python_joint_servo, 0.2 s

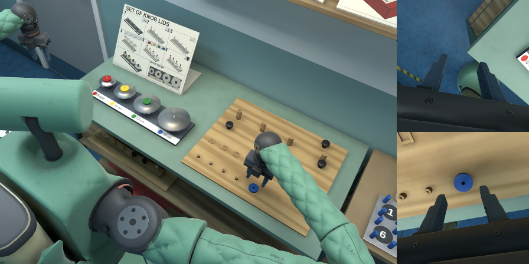R joints 109 78 -116 135 88 -82 56, 525 -374 78, 0 1 -100, 0 -100 -1, 52. L joints 103 105 -93 122 93 -100 46, 450 665 182, 0 0 -100, 48 -88 0, 48. Torso joints 595. Base. Camera -149 -531 1124, 54 34 -77, 57 -82 4
right.servo_j([1.900, 1.362, -2.016, 2.348, 1.533, -1.428, 0.978])
right.gripper.move(0.052)
left.servo_j([1.804, 1.839, -1.615, 2.134, 1.615, -1.753, 0.800])
left.gripper.move(0.048)
torso.move(0.595)
base.move(0.000, 0.000, 0.000)

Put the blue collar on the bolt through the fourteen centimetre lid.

right.servo_j([1.879, 1.362, -2.024, 2.347, 1.508, -1.413, 0.980])
